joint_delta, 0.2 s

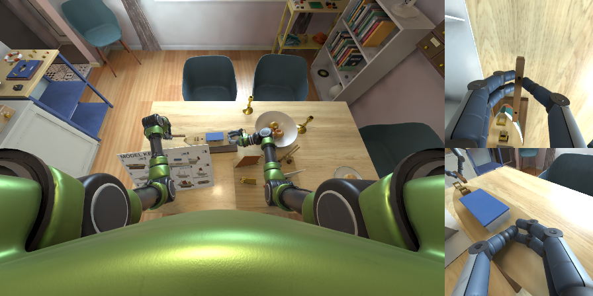R joints 3 7 68 67 -92 4, 556 -49 892, 55 67 -49, 77 -64 0, 0, tips 0 -9 144, 12 4 146, -12 -2 141. L joints 16 9 86 11 -60 162, 557 343 888, -7 -1 -100, 100 1 -7, 6, tips 0 11 145, 12 -12 146, -12 -12 146. Torso joints 749. Base. Head 0 66. Camera 90 3 1732, 41 0 -91, 0 -100 0

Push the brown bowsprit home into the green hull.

R502501489493502497500t500502500i500500500m500511505 L502491512500502504494t500469481i500527485m500526486 B500500500
